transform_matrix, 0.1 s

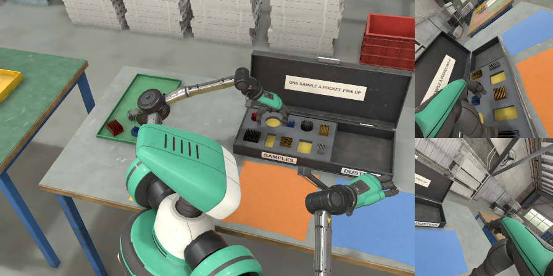R 499 -249 316, 43 0 -90, 90 0 43, 96, tips 15 -12 123, 21 106 124, 4 106 125, -13 107 122, -28 104 102. L 581 263 132, 0 0 -100, -87 50 0, 72, tips 15 -3 125, 24 -90 126, 6 -90 125, -10 -40 66, -21 -39 60. Base. Camera -150 -657 1253, 32 62 -71, 86 -50 -6
right matrix: 0.002 0.904 0.428 0.499 1.000 -0.004 0.003 -0.249 0.005 0.428 -0.904 0.316; gripper: 0.096; thumb: 0.015 -0.012 0.123; index: 0.021 0.106 0.124; middle: 0.004 0.106 0.125; ring: -0.013 0.107 0.122; little: -0.028 0.104 0.102
left matrix: -0.497 -0.868 0.002 0.581 -0.868 0.497 -0.001 0.263 0.000 -0.003 -1.000 0.132; gripper: 0.072; thumb: 0.015 -0.003 0.125; index: 0.024 -0.090 0.126; middle: 0.006 -0.090 0.125; ring: -0.010 -0.040 0.066; little: -0.021 -0.039 0.060
base: 0.000 0.000 0.000

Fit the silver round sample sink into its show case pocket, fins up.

right matrix: 0.002 0.904 0.428 0.498 1.000 -0.004 0.003 -0.250 0.004 0.428 -0.904 0.315
left matrix: -0.428 -0.904 -0.002 0.550 -0.904 0.428 0.006 0.301 -0.005 0.005 -1.000 0.135; index: 0.024 -0.089 0.126; ring: -0.010 -0.040 0.065
